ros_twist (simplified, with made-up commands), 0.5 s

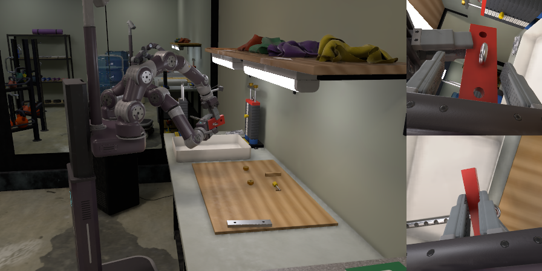R 580 13 250, 44 8 -90, 17 -99 0, 18. L 537 -11 220, 75 64 18, 20 5 -98, 83. Base. Camera -276 -1707 662, 40 88 -26, 91 -41 0

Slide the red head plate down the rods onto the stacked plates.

right_twist: {linear: {x: 0.000, y: 0.000, z: 0.000}, angular: {x: 0.00, y: 0.00, z: 0.00}}
right_gripper: {position: 0.000}
left_twist: {linear: {x: 0.017, y: 0.004, z: -0.015}, angular: {x: -0.02, y: -0.01, z: 0.00}}
left_gripper: {position: 0.066}
cmd_vel: {linear: {x: 0.000, y: 0.000}, angular: {z: 0.000}}
